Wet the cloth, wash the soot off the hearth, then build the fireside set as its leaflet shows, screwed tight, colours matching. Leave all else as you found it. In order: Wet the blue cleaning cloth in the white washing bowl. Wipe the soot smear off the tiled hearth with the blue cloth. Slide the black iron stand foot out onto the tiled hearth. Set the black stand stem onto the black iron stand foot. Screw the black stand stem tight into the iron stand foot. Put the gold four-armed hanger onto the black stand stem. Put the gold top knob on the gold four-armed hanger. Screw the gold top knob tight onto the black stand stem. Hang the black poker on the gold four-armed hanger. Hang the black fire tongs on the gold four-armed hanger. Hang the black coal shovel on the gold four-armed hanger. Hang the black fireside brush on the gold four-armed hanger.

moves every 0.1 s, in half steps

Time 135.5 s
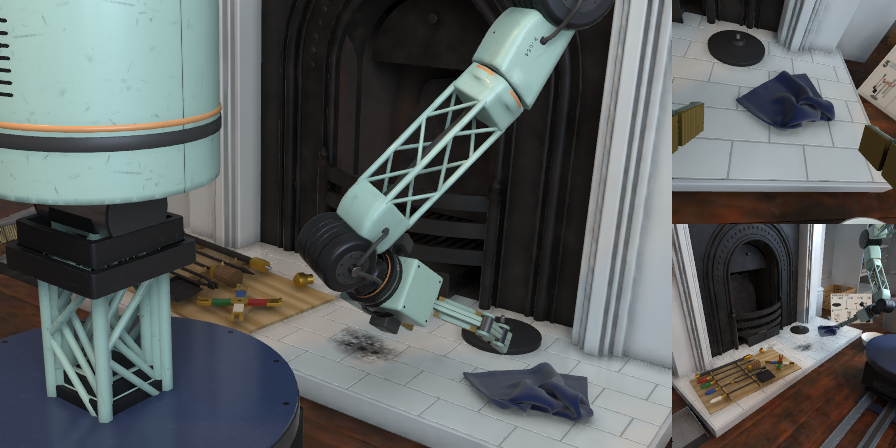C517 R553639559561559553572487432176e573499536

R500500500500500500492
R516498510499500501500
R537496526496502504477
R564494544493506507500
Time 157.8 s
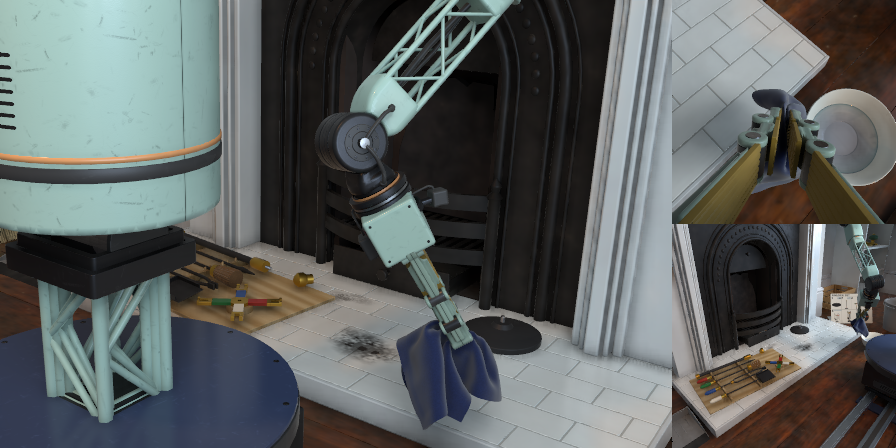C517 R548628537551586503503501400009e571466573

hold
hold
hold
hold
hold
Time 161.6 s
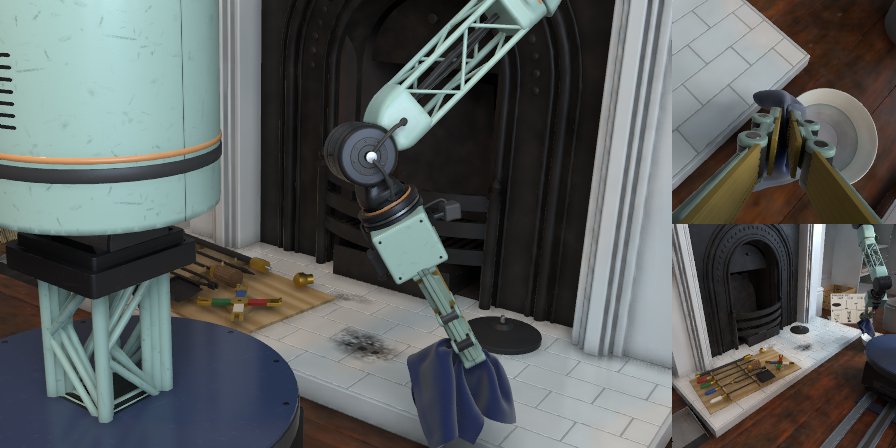C517 R552630522551586502503501400009e581469551

R519510422503502500500
R517514421506506500500
R517526421508512500500
R516542428508514500500
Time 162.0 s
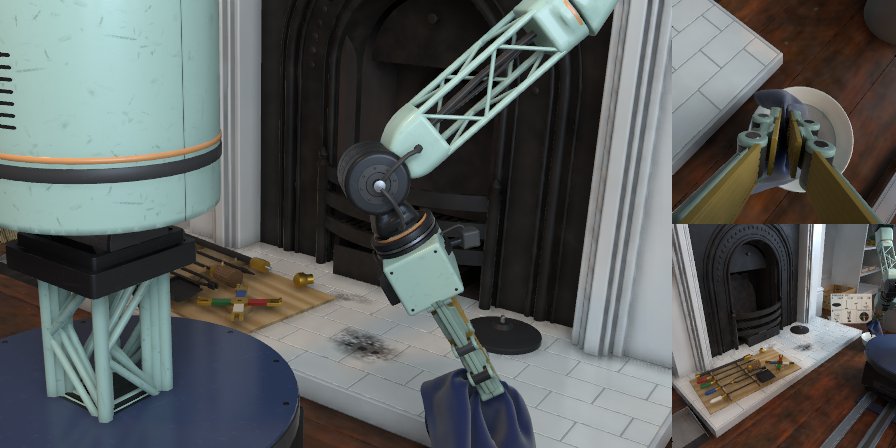C517 R555635505551586503496506400009e590473517

R513558445506512500500
R509568463506508500500
R503570480
R500568492
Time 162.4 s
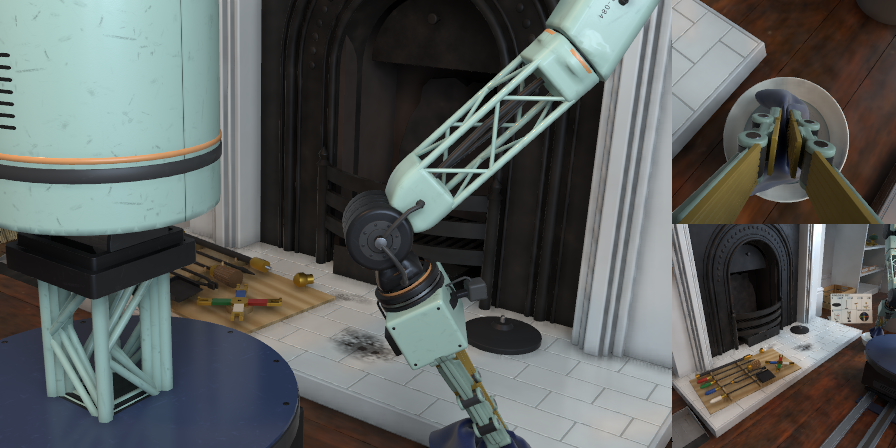C517 R557650498552585504492509401009e588484498

R501566499499502501500
R500566500
R497566500
R497568500
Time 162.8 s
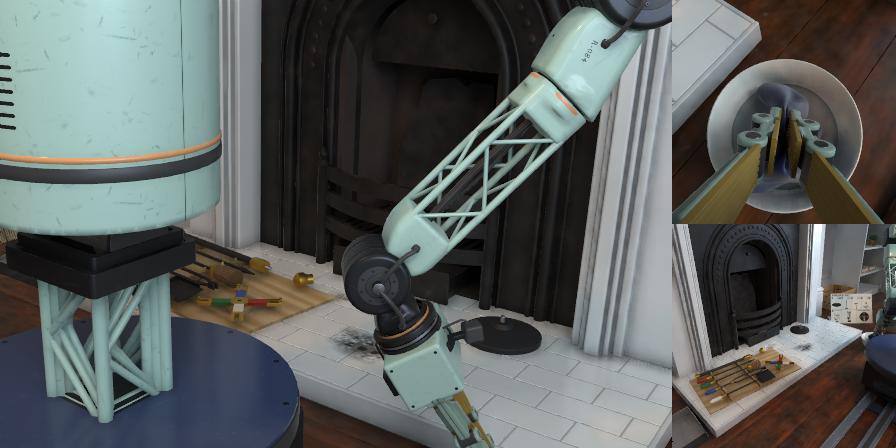C517 R557665498552585503491508401009e584496499

R499568501
R500564500
R504548499
R508532500501502501500
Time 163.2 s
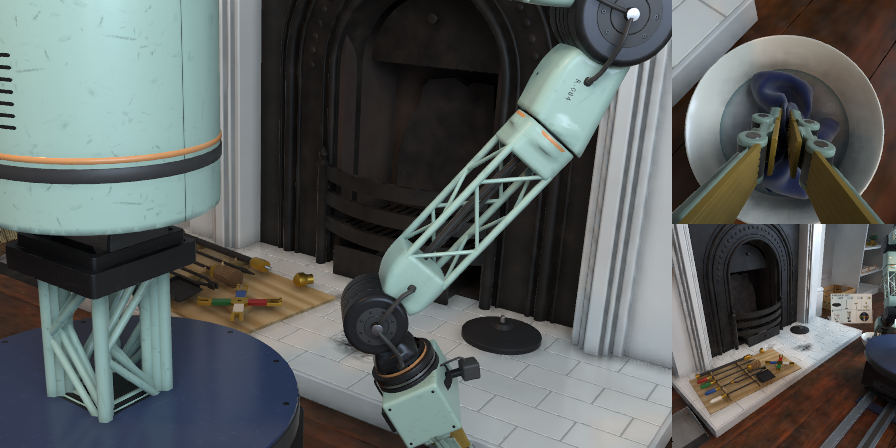C517 R558677498552585503491509401009e580507498

R513514501
R513504501
R506498500
R496496499
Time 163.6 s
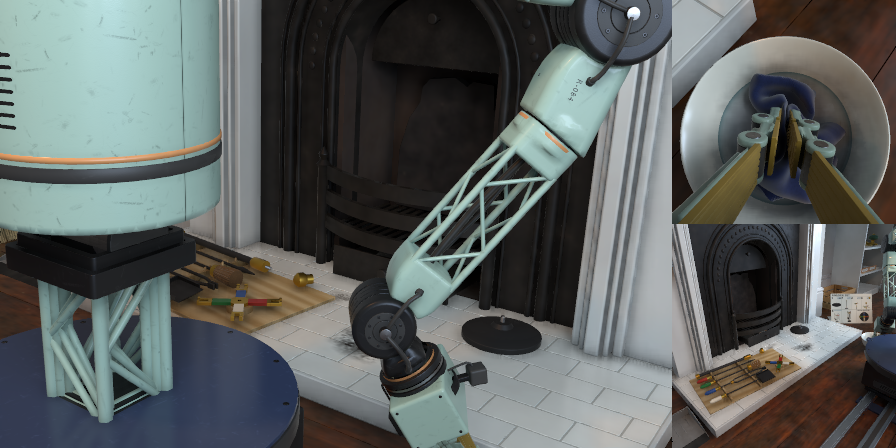C517 R560678498551586503491509401009e580506499

R489494500
R486492500
R490482499
R496466499
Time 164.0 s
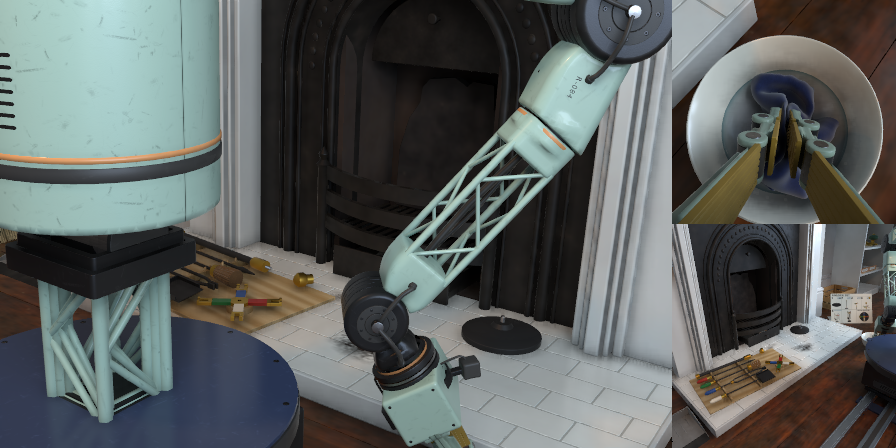C517 R557675498552586503491509401009e580506498

R497452500
R500444500
R503440500
R500440500
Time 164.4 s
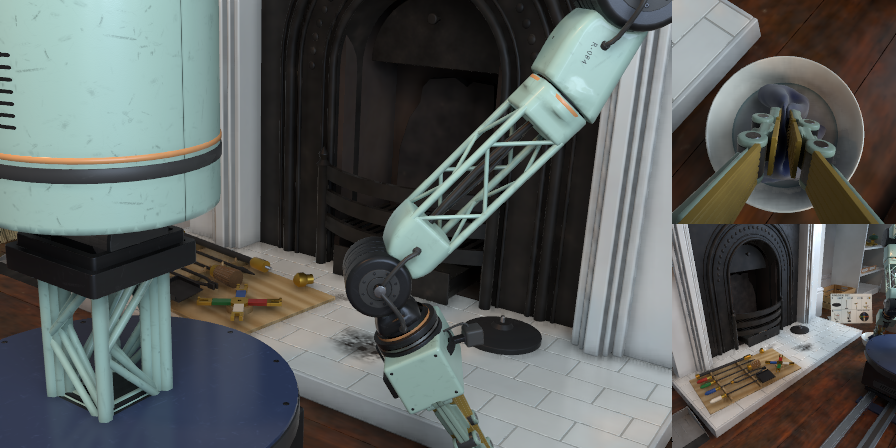C517 R557662498551586503490509401009e584497498

R500440500
R500440500
R501440501
R501442501
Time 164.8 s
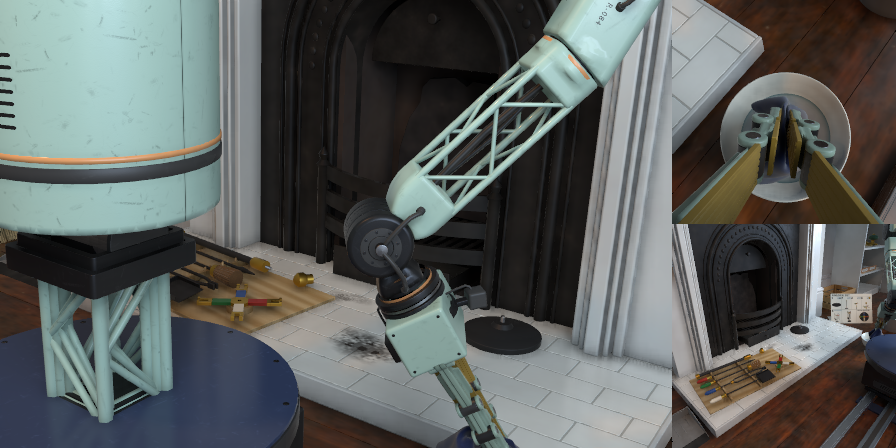C517 R557649498551586503490509401009e588486499

R503452500
R501466499
R500482500
hold
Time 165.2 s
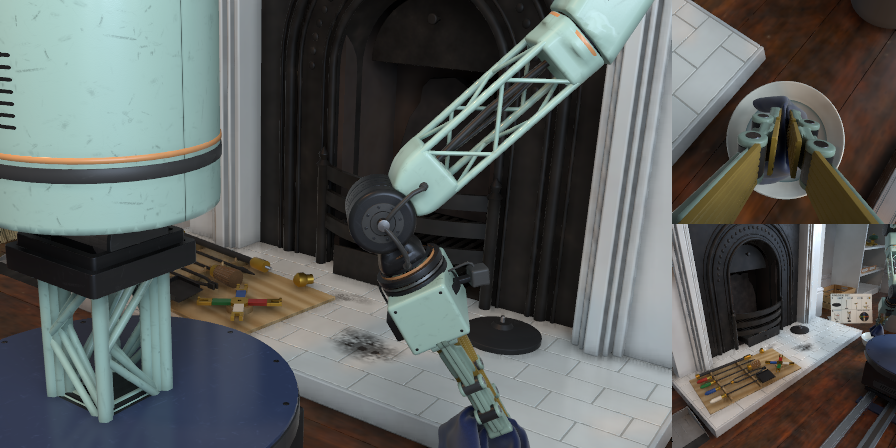C517 R557643498551586503491509401009e590480499

R500500500
hold
hold
hold
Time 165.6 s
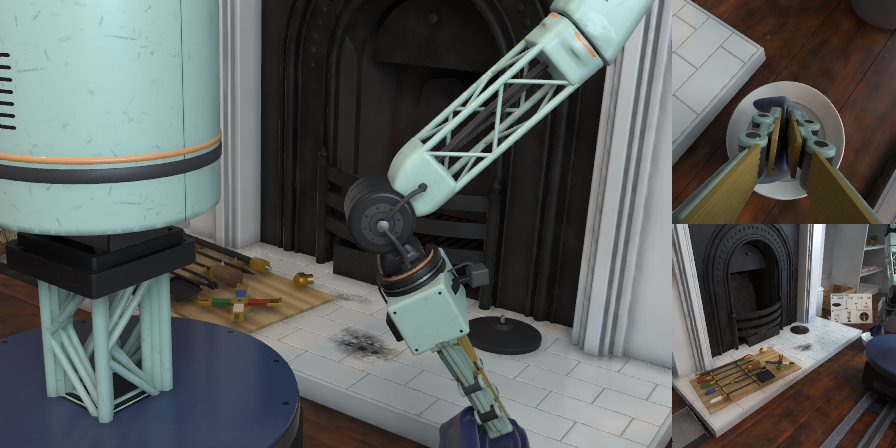C517 R557643498552586503491509401009e590480499

hold
hold
hold
hold
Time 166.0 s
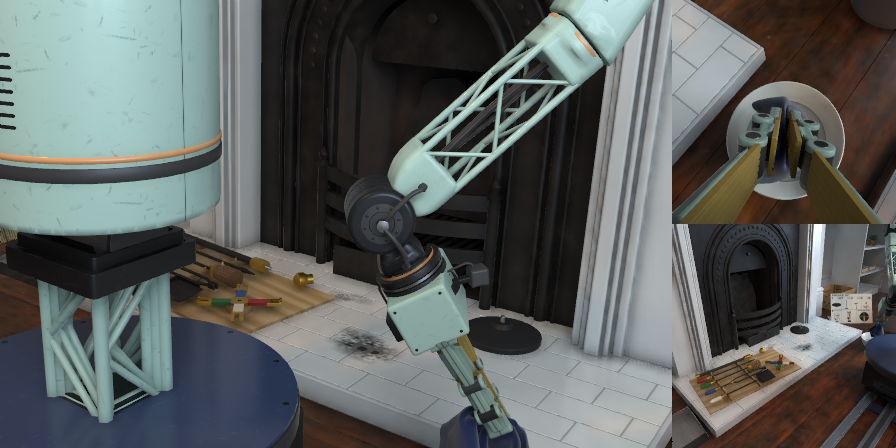C517 R557643498552586503491509401009e590480499

hold
hold
R496476504
R490452513501498501500
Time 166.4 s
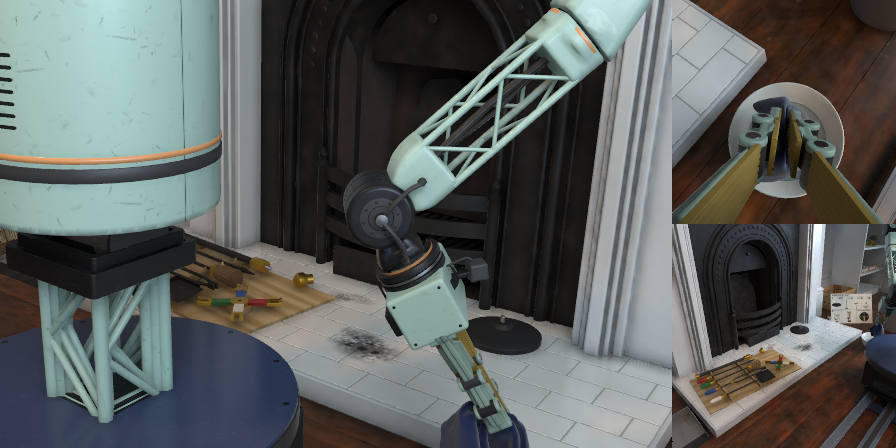C517 R556639499551586503491509401009e590479499

R470450541499492504500
R452464571497486506500
R442482583494482506500
R438494585494480506500
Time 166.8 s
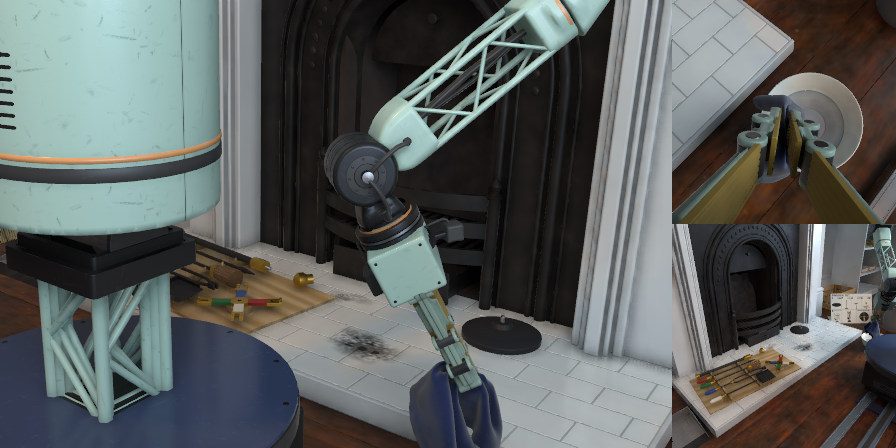C517 R546633513547588506501506400009e589474521

R439502583496478504500
R442502580496478504500
R443500576496478504500
R446500573497476503500
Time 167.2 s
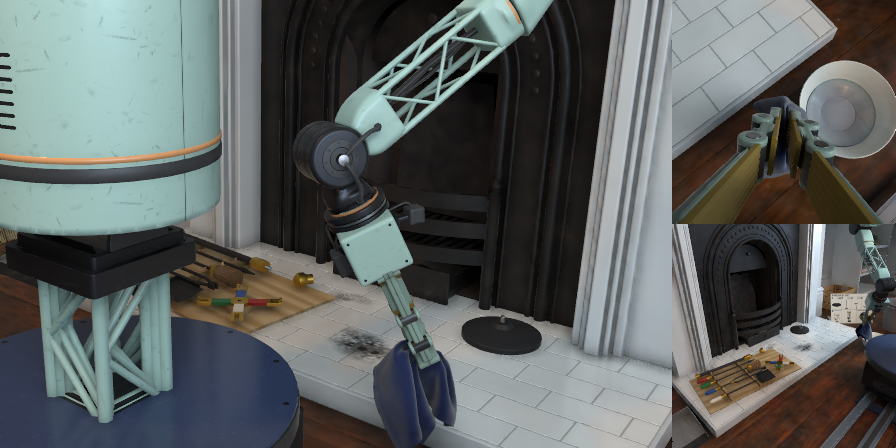C517 R533633531544589510516503401009e578477555

R449500573496476501500
R449500571497476500500
R447500572497474500500
R447500572497474500500
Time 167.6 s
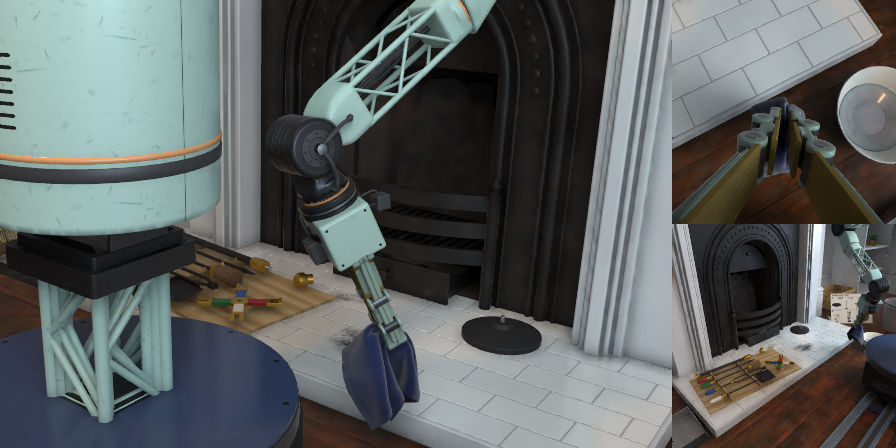C517 R522633546542590515534500406009e561480584

R449500571499476499500
R449500571500476497500
R449500571500474497500
R447500572500474497500
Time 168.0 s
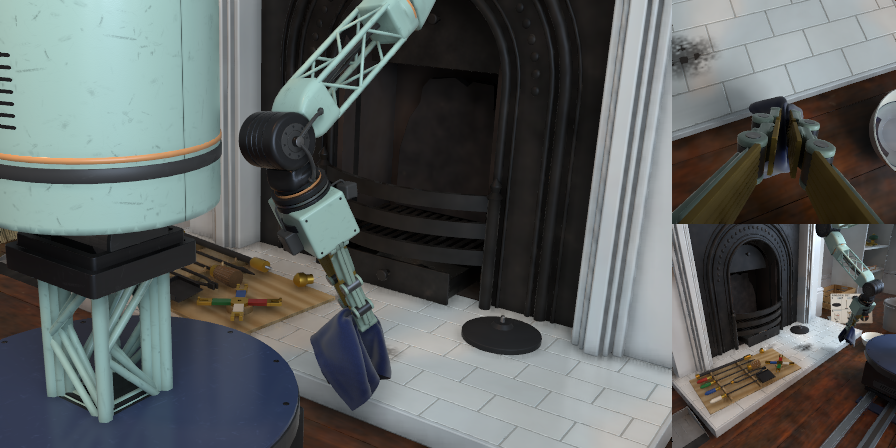C517 R511633562540589521549498413009e538481609

R447500572501476496500
R446500573503476494500
R446498573503476494500
R446498576506476494500
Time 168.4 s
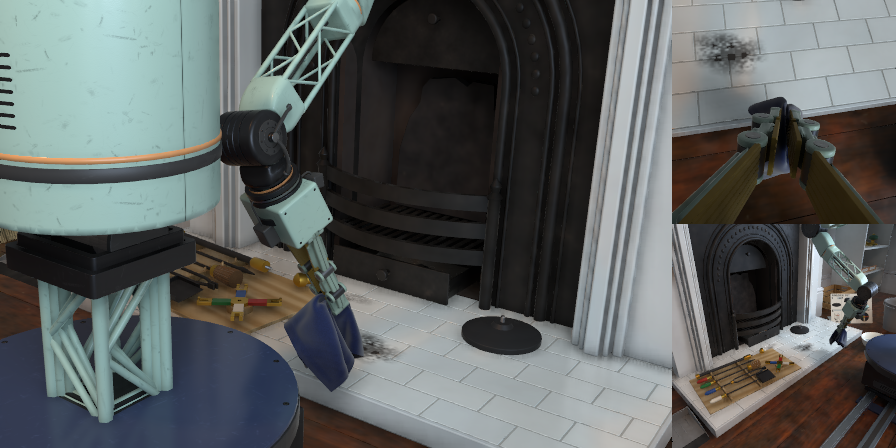C517 R499633578540587529563497423009e511481628

R442500580506476494500
R440500582507476493500
R438500585509478494500
R435500590511478494500
